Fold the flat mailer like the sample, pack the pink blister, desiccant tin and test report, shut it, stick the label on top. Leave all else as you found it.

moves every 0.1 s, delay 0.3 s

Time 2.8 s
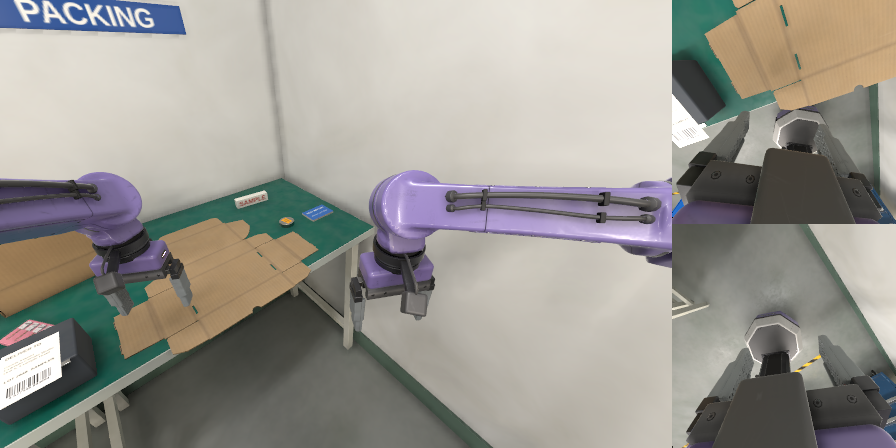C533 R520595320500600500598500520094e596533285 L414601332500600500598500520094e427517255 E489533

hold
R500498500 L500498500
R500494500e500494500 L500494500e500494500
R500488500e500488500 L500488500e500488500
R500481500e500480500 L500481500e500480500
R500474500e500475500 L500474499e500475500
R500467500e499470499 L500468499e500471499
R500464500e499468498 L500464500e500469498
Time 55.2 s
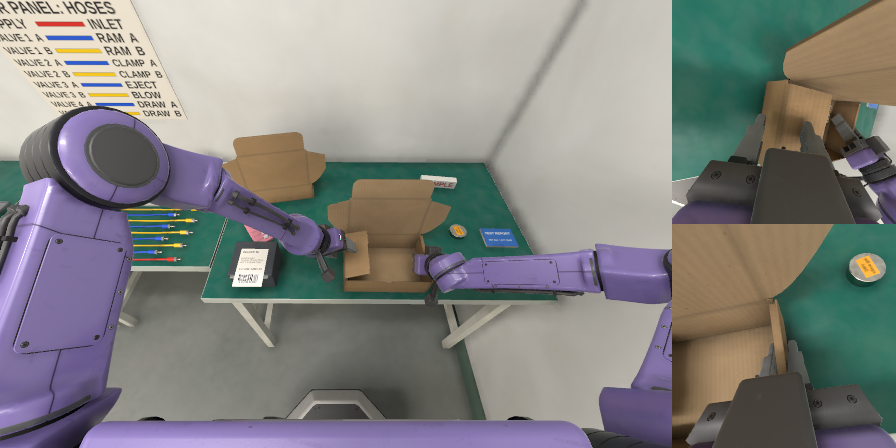C552 R562671351500578563600500499014e616573284 L505656348548582532586450499051e441542302 E500552

Le492505502
Le491505502
Le491504502
L501502501501499502500e495504502
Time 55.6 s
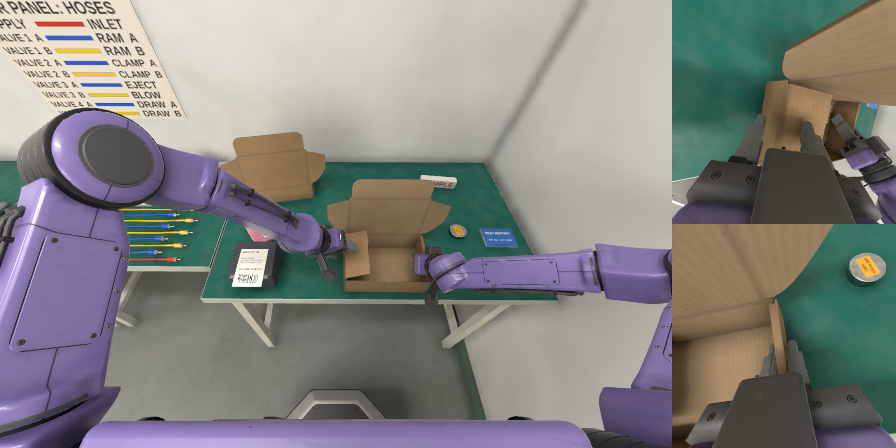C552 R562671351500578563600500499014e616572284 L505656348548582532586450499050e439543302 E500552

L506504504507497510500e522497498
L511507506514494520503e559490490
L512512509521492529500e587491482
L510516509523492532500e588501481
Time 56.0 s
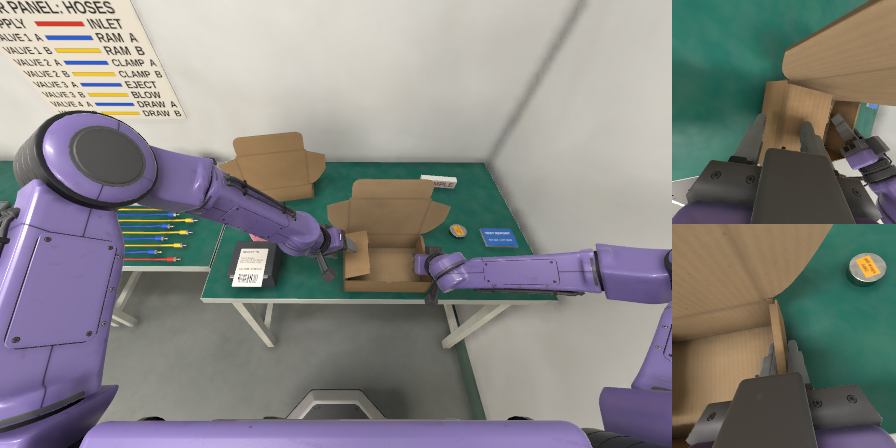C552 R562671351500578563600500499014e616572284 L505656348548582532586450499050e436544303 E500552

L505514507518494525500e552513492
L502510504511497516500e510520506
Le474525518
Le457530523
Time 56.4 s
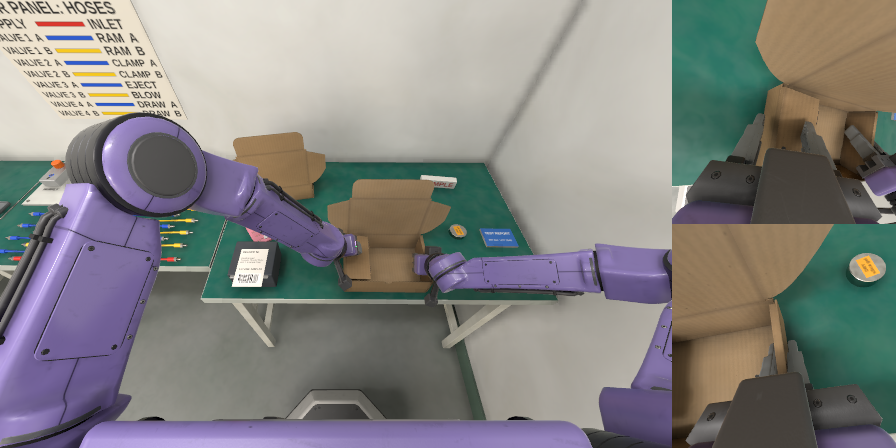C552 R562671351500578563600500499014e616573284 L508659350526584548596471499054e455543300 E500552

Le451534522
Le450538519
L499504503503500503497e467537514
L499511504506499510500e498529507
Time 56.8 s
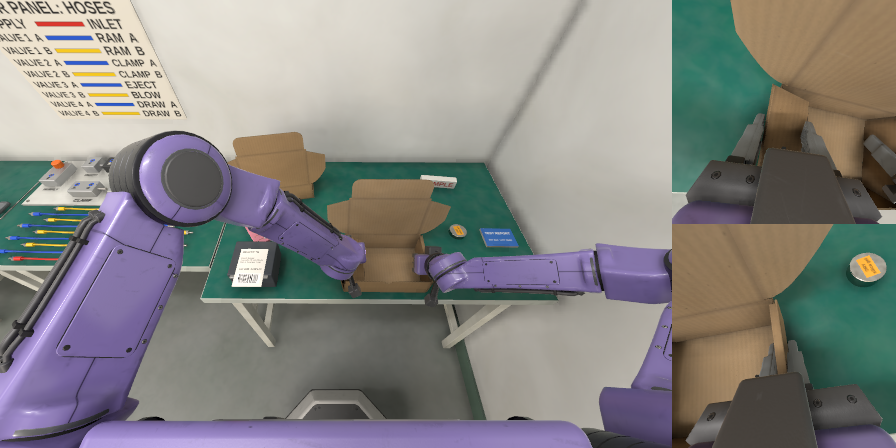C552 R562671351500578563600500499014e616572284 L509661350513581557599484499054e454549303 E500552

L498516505509499514493
L498518504508500513500
L496515503506500510492
L493510502
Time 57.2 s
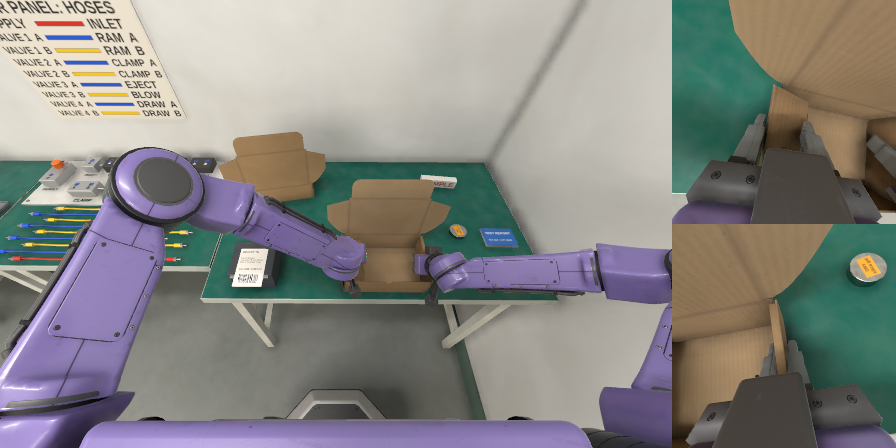C552 R562671351500578563600500500014e616572284 L509661351511581558599487499051e443559307 E500552

L491506502501500502488
L491504502
L492502502500499501490
L492502502500499501491
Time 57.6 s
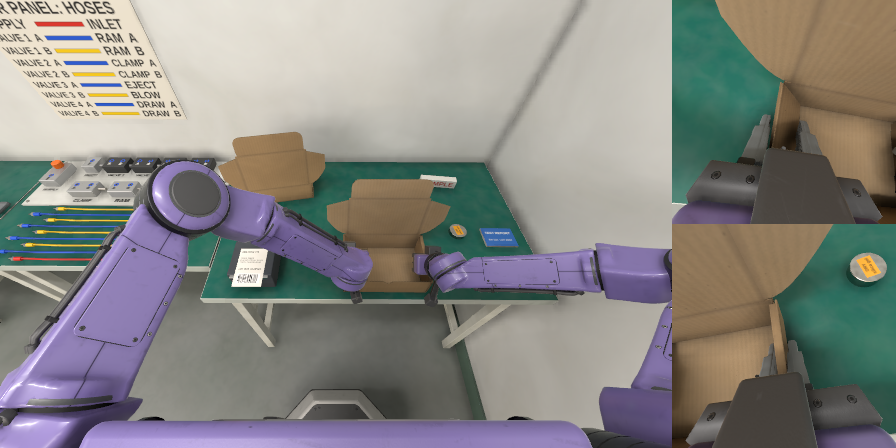C552 R562671351500578563600500500014e616572284 L508666352501577564600499499038e450563307 E500552

L494504502500499501494
L495508502
L496512502
L498517502
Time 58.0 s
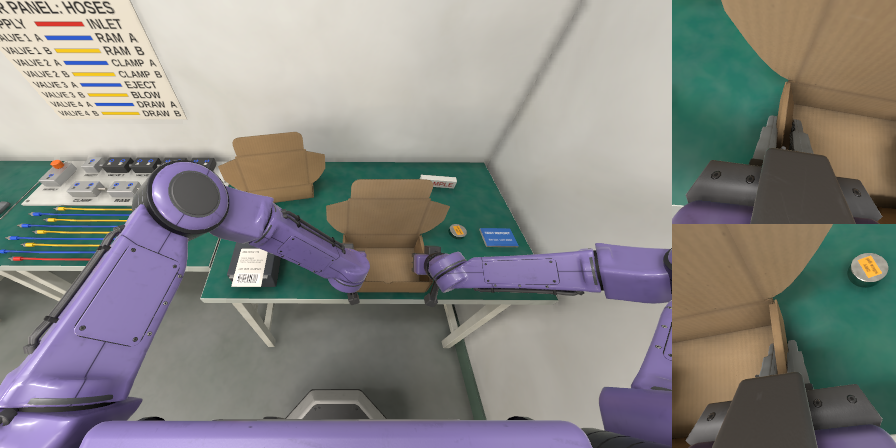C552 R561671351500578563600500500014e616572284 L506667351502577564600499499021e449563307 E500552

L499517502
hold
hold
hold
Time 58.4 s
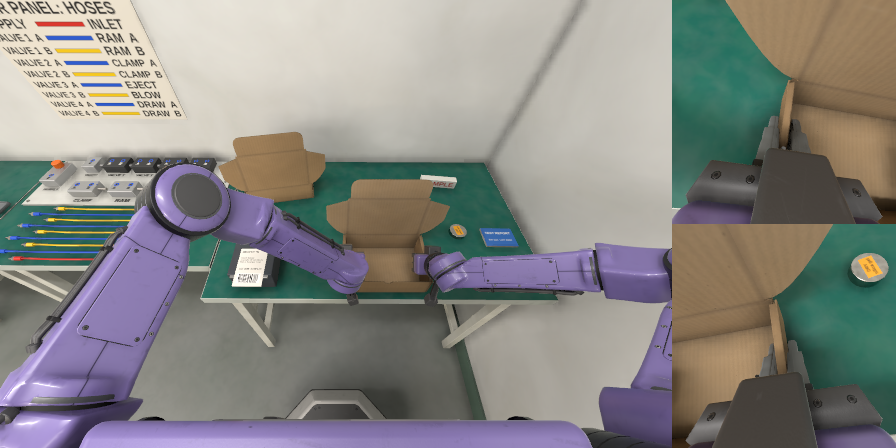C552 R562671351500578563600500500014e616572284 L506669352501577564600499499017e450564308 E500552

hold
hold
hold
hold
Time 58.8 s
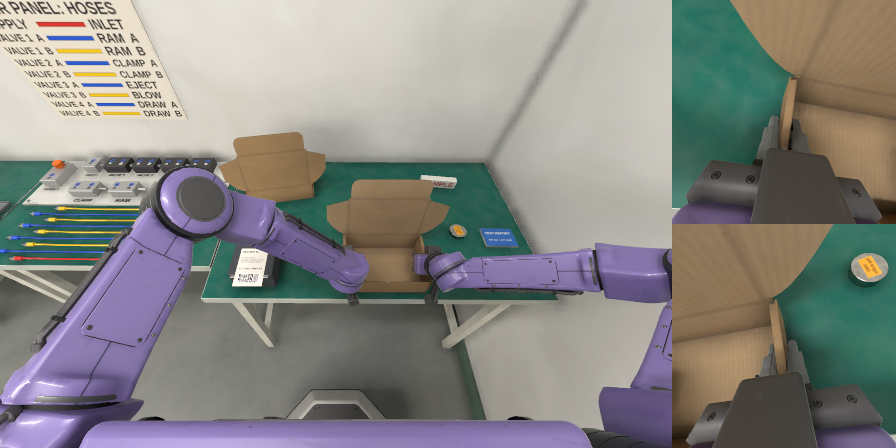C552 R562671351500578563600500500014e616572285 L506670352500578563600500500017e450565308 E500552

L499504503
L498501503503501500495
hold
hold
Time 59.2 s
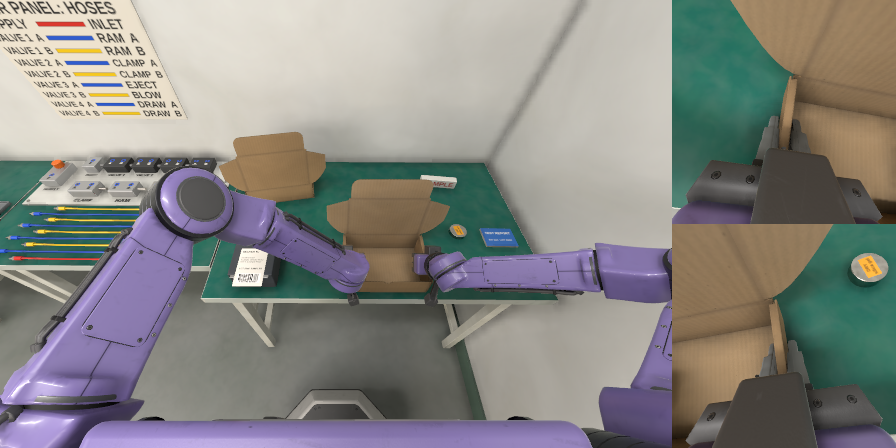C552 R562671351500578563600500500014e616572285 L506670352500578562600500500017e450565308 E500552

L499501503503501500495
hold
L500501503502501500505
hold
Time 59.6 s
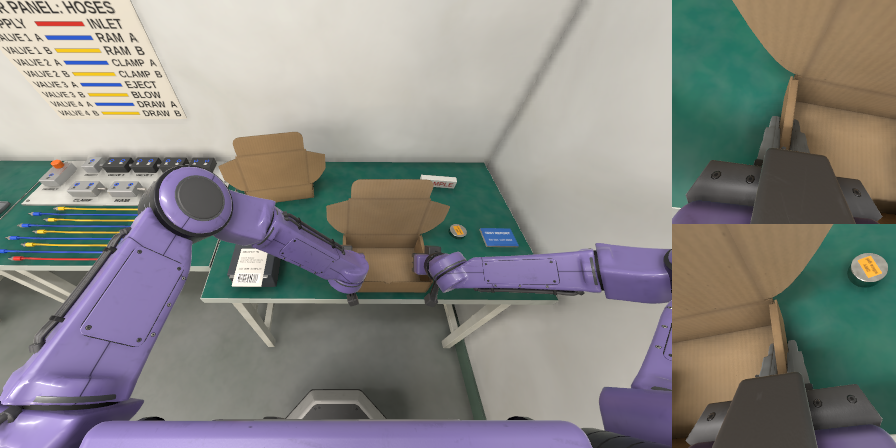C552 R562670351500578563600500500014e616572284 L505670351500578562600500500015e450565308 E500552

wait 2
L500504503502501500507
L500506503
L500509502
L500510502
L500511502
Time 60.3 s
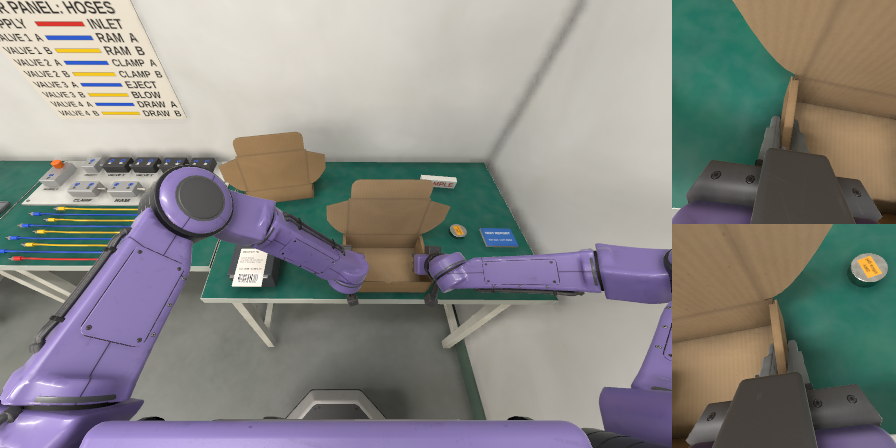C552 R562671351500578563600500500014e616572284 L505670351500578563600500500014e450565308 E500552

hold
hold
hold
hold
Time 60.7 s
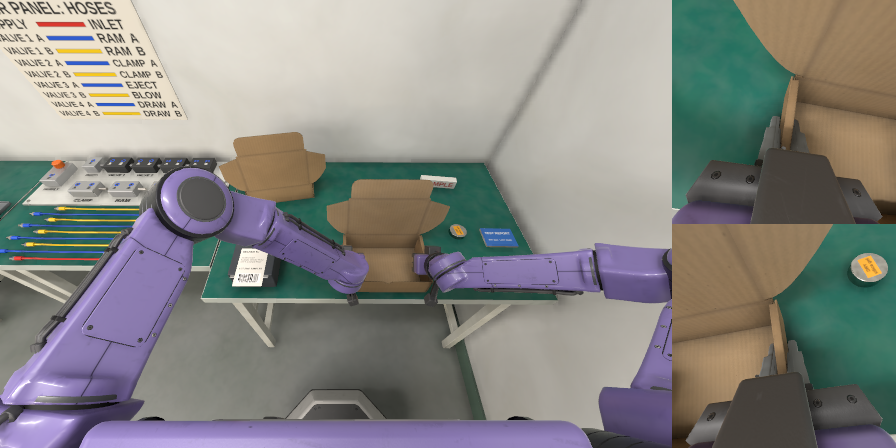C552 R562671351500578563600500500014e616573285 L505670352500578563600500500014e450565308 E500552

R501506502502501499510 L499509502502501501510
R500508502502501497504 L499510502502501502503
R501510502502500495500 L497510503502501505500
R503511502501500492500 L496511503503501507500
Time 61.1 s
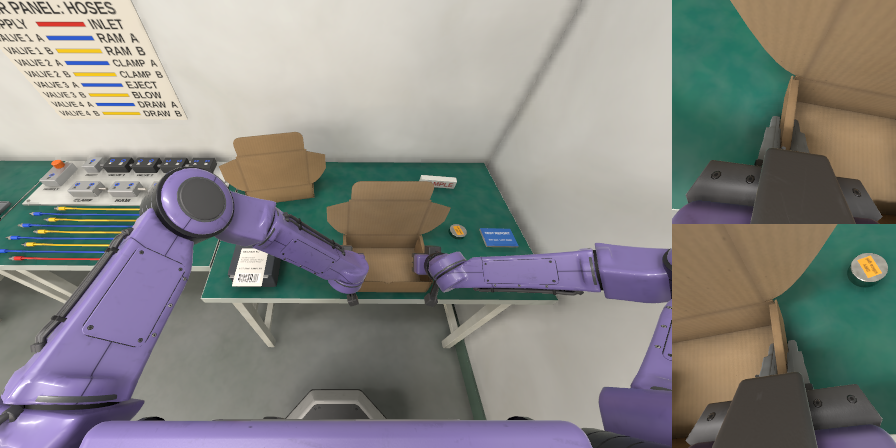C552 R562671351500578563600500500014e616572285 L505671352500578563600500500018e450565308 E500552

R504511502501500491506 L495511503503501509506
R504512502501501490500 L495511503503500510500
R504511502502501491500 L496511503503500509500
hold
